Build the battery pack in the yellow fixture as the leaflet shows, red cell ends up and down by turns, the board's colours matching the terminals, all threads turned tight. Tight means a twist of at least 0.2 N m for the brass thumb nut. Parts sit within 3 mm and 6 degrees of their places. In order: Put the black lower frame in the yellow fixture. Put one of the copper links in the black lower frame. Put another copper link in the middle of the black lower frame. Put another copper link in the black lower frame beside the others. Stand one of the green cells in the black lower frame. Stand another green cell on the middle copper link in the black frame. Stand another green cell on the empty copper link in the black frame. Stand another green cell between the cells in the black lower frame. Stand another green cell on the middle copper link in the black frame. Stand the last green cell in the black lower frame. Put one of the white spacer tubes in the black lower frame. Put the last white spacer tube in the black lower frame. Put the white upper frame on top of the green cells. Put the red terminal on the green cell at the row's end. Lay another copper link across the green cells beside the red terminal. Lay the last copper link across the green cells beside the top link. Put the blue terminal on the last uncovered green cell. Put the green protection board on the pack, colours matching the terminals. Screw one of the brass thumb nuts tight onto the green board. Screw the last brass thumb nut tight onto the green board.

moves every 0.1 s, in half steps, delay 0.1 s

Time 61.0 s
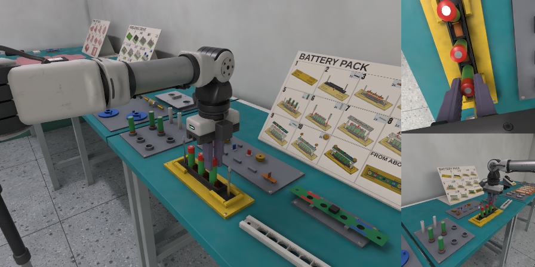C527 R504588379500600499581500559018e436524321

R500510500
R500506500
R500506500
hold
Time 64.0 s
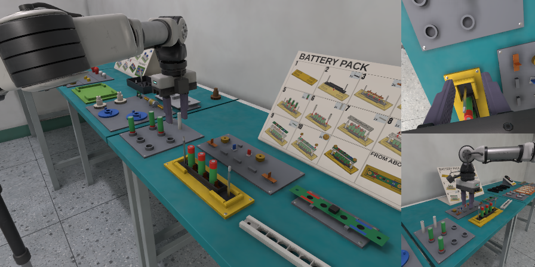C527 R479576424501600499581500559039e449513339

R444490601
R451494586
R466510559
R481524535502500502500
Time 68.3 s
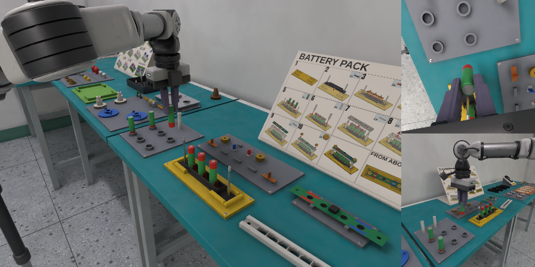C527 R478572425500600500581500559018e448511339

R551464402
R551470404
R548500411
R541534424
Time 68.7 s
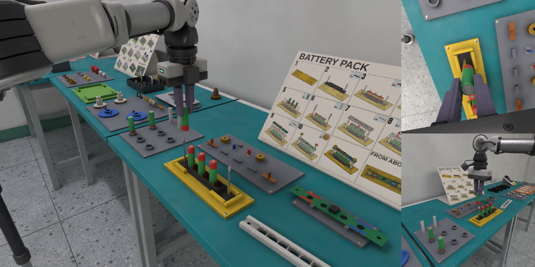C527 R489564403500600500581500559018e439511328

R525562456
R509574485
R500566498
R500550500
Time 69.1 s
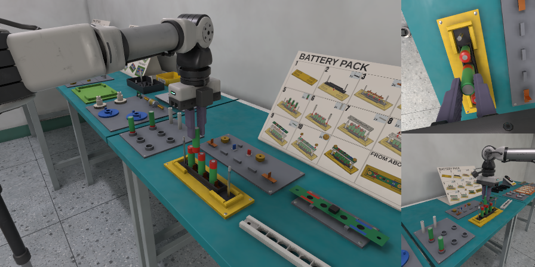C527 R495576392500600500581500559018e436518323

R500530500
R500514502
R500504502
hold
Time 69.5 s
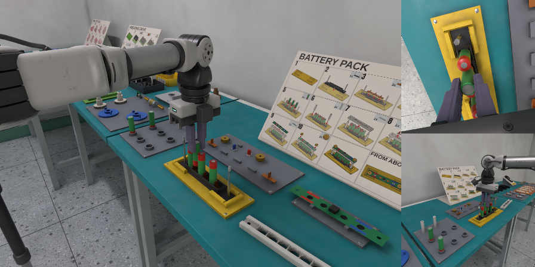C527 R495583392500600500581500559018e437521323

R500500500
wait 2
R500500500
R500504500
R500508500
R500510500
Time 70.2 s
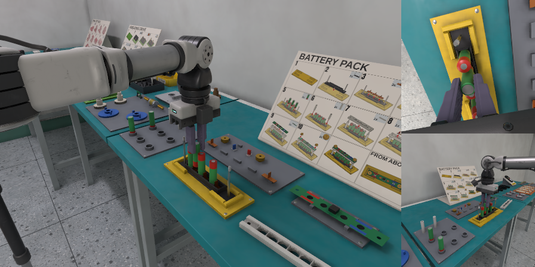C527 R495584393500600500581500559018e437522323

R500510500
R500510500
R500510500
R500510500
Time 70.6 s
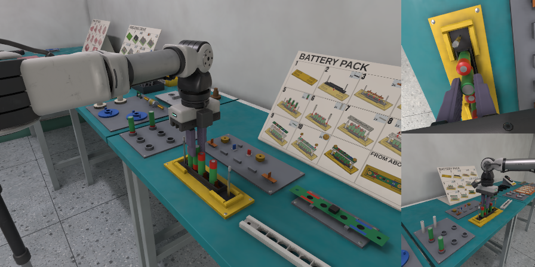C527 R495587393500600500581500559018e437523323

R500510500
R500510500
R500510500
R500510500
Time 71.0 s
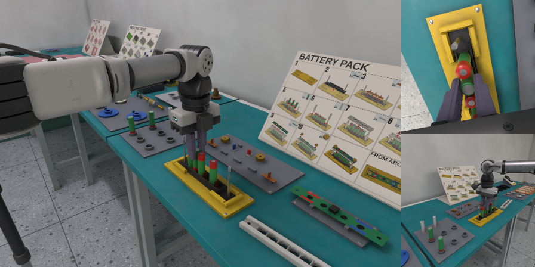C527 R495589393500600500581500559018e437524323

R500508500
R500500500
hold
hold
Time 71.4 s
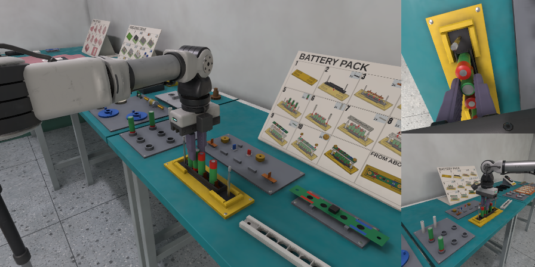C527 R495589393500600500581500559018e437524323

hold
hold
hold
R500500500500500500513
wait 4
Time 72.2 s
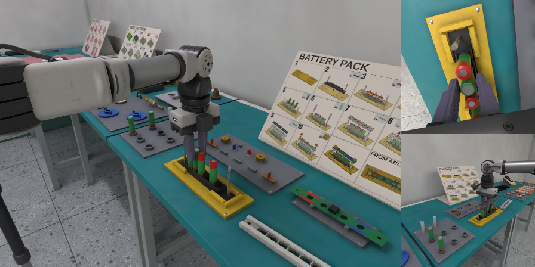C527 R495589393500600500581500559030e437524323

hold
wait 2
R500482500
R498462502500500500508
R488442512
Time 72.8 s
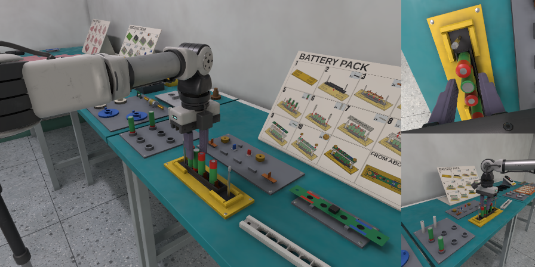C527 R495586393500600500581500559031e437523323

R475436526
R452458550
R431488574
R423500585
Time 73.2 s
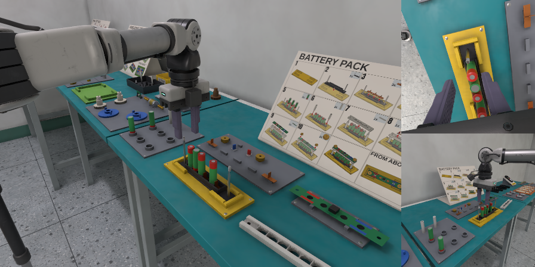C527 R487576401500600500581500559039e437517324

R421502584
R421502584
R421502584
R421500585
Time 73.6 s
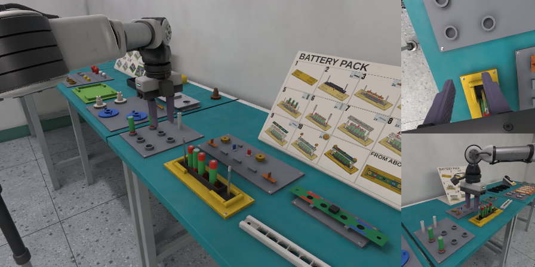C527 R469576420501600500581500559039e443514332

R421500583
R423500583
R425502581
R433502573
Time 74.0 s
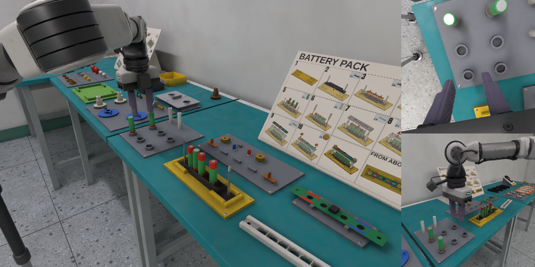C527 R452576438501600500581500559039e452510346

R441502562
R456504547
R471508533
R486508518
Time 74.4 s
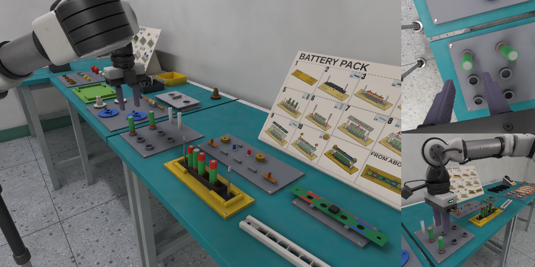C527 R441577450500600500581500559039e458507361

R495508505
hold
hold
hold
R502512498
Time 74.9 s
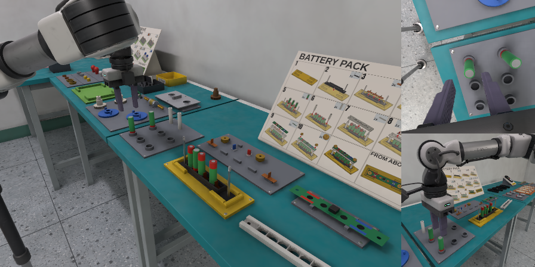C527 R440578452500600500581500559039e459508364

R504526499
R504536499
R502540498
R500538500
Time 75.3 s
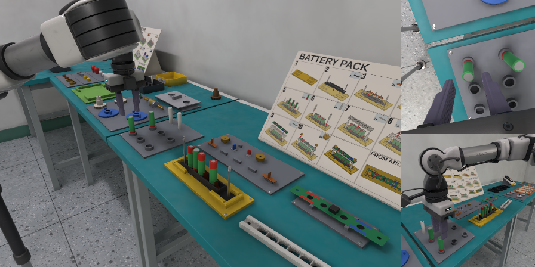C527 R440583451500600500581500559039e460510364

R500534500
R500524500
R500512500
R500504500
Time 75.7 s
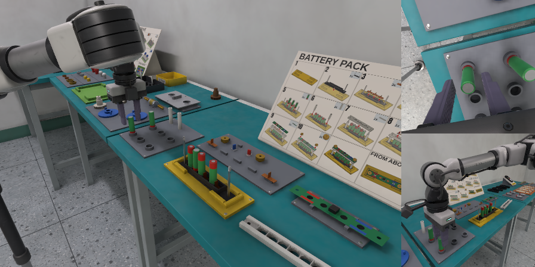C527 R440590451500600500581500559039e461513365

hold
hold
R500500500500500500475
hold
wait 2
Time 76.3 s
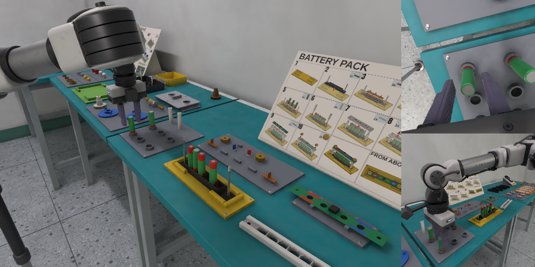C527 R440591451500600500581500559039e461513365

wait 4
R500500500500500500494
hold
hold
R500478500
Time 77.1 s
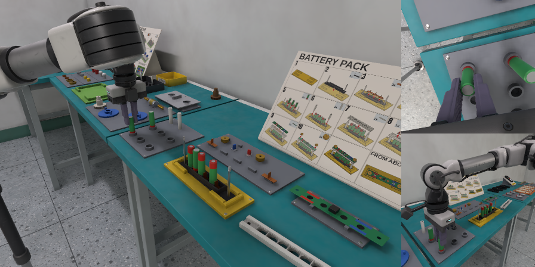C527 R440591451500600500581500559017e461513365

R503456494
R523444474
R546444450
R567454427
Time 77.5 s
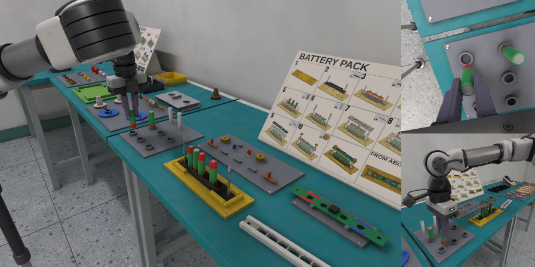C527 R444582447500600500581500559017e459510361

R578466413
R583472408498500500500
R583472406
R585470406
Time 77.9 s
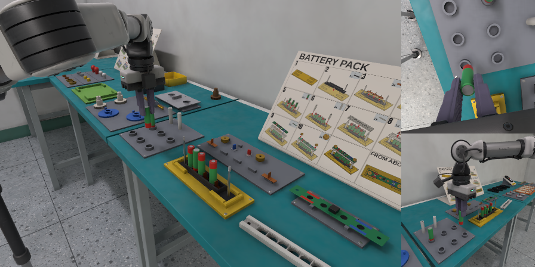C527 R461574429500600500581500559017e449510341

R585472408498500500500
R583472408
R583470408498500500500
R585470408
